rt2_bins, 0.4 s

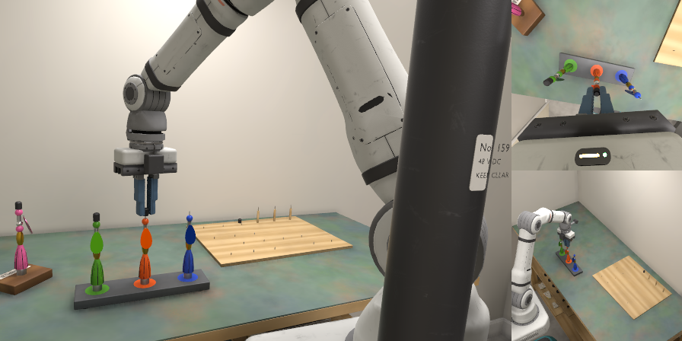R 482 291 180, 0 0 -100, 34 -94 0, 11. Base. Camera -245 342 376, 92 -36 -15, -35 -93 6

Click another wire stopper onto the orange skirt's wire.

0 128 128 124 128 128 128 255 128 128 128
